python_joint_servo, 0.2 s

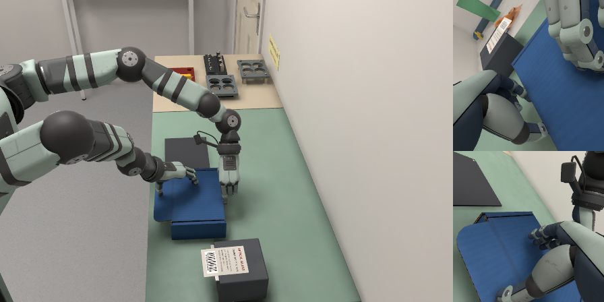R joints 116 -14 50 95 27 22 -11, 474 166 71, 7 17 -98, 84 52 15, 81, tips 13 -5 103, 18 89 104, 3 89 105, -10 90 102. L joints 100 23 42 55 14 -52 -106, 609 160 50, 0 0 -100, -11 99 0, 23, tips 12 -14 104, 12 -63 105, 6 -36 62, -8 -34 55. Torso joints 798. Base. Camera 603 -710 878, 1 79 -61, 100 2 3
right.servo_j([2.027, -0.241, 0.878, 1.662, 0.478, 0.389, -0.190])
right.gripper.move(0.081)
right.move_thumb(0.013, -0.005, 0.103)
right.move_index(0.018, 0.089, 0.104)
right.move_middle(0.003, 0.089, 0.105)
right.move_ring(-0.010, 0.090, 0.102)
left.servo_j([1.753, 0.394, 0.737, 0.955, 0.246, -0.912, -1.855])
left.gripper.move(0.023)
left.move_thumb(0.012, -0.014, 0.104)
left.move_index(0.012, -0.063, 0.105)
left.move_middle(0.006, -0.036, 0.062)
left.move_ring(-0.008, -0.034, 0.055)
torso.move(0.798)
base.move(0.000, 0.000, 0.000)

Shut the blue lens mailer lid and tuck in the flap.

right.servo_j([1.957, -0.246, 0.891, 1.696, 0.520, 0.562, -0.225])
right.move_thumb(0.014, -0.005, 0.103)
right.move_middle(0.003, 0.090, 0.105)
left.servo_j([1.749, 0.392, 0.736, 0.948, 0.245, -0.917, -1.856])
left.move_thumb(0.013, -0.014, 0.104)
left.move_index(0.013, -0.063, 0.105)
